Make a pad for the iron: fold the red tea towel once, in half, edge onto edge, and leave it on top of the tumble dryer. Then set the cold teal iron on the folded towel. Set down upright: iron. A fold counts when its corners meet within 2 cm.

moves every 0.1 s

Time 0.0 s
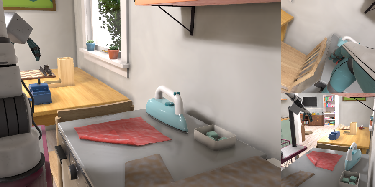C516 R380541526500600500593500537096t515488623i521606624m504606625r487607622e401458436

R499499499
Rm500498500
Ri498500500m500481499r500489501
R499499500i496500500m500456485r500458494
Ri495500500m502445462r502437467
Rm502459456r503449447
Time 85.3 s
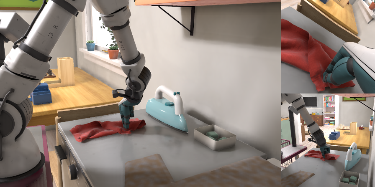C516 R488601495502600497465503594000t511542624i517548625m507544572r490541564e466470430

Ri509461472m500500497r500500497
Rt512533480i506477481m500500497
Rt512527482i504482486m500500497r500500497
Rt507486506i495526513m500499498r500501498
Rm500497501r500500501
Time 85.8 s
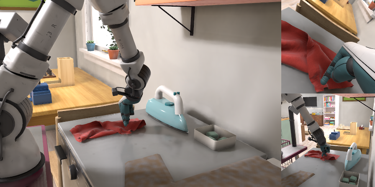C516 R488600495502600497466504594000t508557618i521528614m506548569r490541560e465470430

Rm500496502r500500503
Rt509520489i503488493m500498500r500500501
R502498500502499501500t508514492i503492495r500500501
R505497499505497502500t505491501i499514503m500499501r500500502
R509495497509496503500t503470504i497536507m500500502r500499504
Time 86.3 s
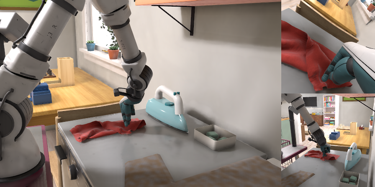C516 R490600495501600500464500593000t508553619i520536618m506545570r490541562e467471428

R511494496511494504500t503467506i498533507r500499504
R513494495512494505500t503472505i498531506m500499503
R513495496512493506500t503488501i499511500
R512495497512493506500m500499502
R511496498512493506500t502499500
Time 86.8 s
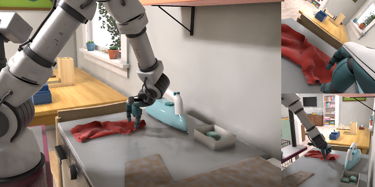C516 R496597494490598520455478586022t513521624i516573625m506543574r490540566e478477420

R511499500511493507500t502500500
R509501502511493507500
R508503504511494507500t502501500i499499500
R507504504511494507500
R507506505510493507500e526528499
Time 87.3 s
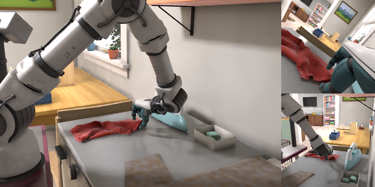C516 R500598495475590537449456574022t515521624i515573625m506543574r490540566e491489415

R506506505510493507500
R505505505508494506500
R504503504506496505500
R501501503504497503500
hold
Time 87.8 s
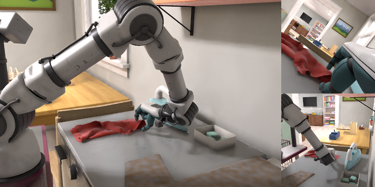C516 R503601497463581545448442562022t515521624i515573625m506543574r490540566e501500415

R499499500500500500500
hold
hold
R497498504501498501500
R495497509503497502500
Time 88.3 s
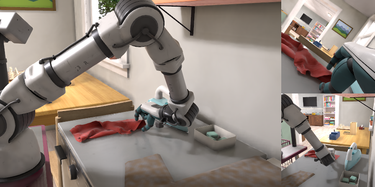C516 R503600498462581545448441561022t515521624i515573625m506543574r490540566e501501415

R493497511502497502500
R493497511
R493496510
R492496509
R491495508
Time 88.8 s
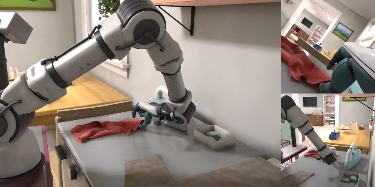C516 R499599503459579546447439559022t515521624i515573625m506543574r490540566e502502417

R491495506
R491494504
R491495502
R494496501
hold
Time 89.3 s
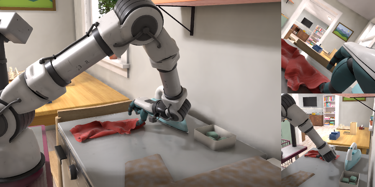C516 R496597504459579546447439559022t515521624i515573625m506543574r490540566e500500418

hold
hold
R496499498502498501500
R493499496503497502500
R491500495502497502500
R491500495
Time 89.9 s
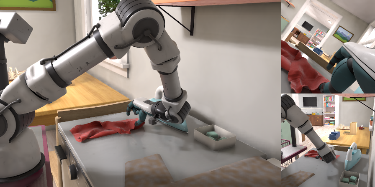C516 R494598503456577547447436556022t515521624i515573625m506543574r490540566e501501417

R491500494
R492499494
R492499494
R492499494
hold
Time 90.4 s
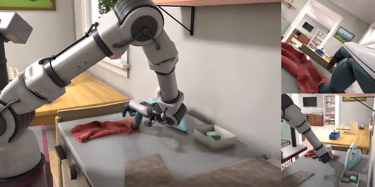C516 R490598500456577547447436555022t515521624i515573625m506543574r490540566e500500415

hold
hold
hold
R503499503499501499500
R509499507499502499500
R512499508
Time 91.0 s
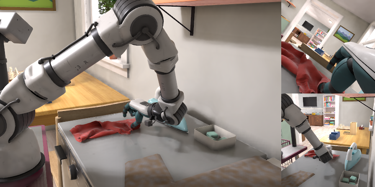C516 R491598501457577546447437557022t515521624i515573625m506543574r490540566e500500415

R513499507
R513499504500500499500
R514500500
R515500494
R514499490499501500500e501501498
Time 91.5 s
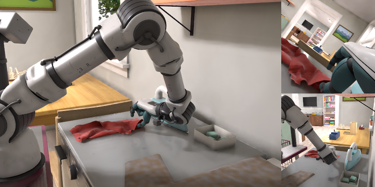C516 R499598501458578546447437557022t515521624i515573625m506543574r490540566e502503416

R507496490497505498500m500500499r500500499
R500491494494509495500t500499500i500501500m500501500r500501500
R495488496492512493500t500501500i500499500m500500499r500500499
R494486497491513493500r500500499
R493489496490515494500t500501500i500499500m500500499
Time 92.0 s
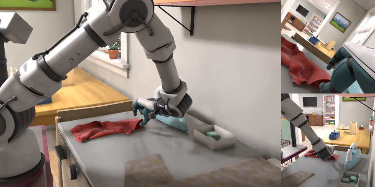C516 R501595498471585544452448571021t515521624i515572625m506543573r490540565e493491414

R492492496490516494500
R491496497491516495500t500499500m500500501r500500501
R490499497491516496500t500501500i500499500m500500501
R490501497490516496500m499500500r500501500
R490501498490516497500t500501500m500500499r500500499
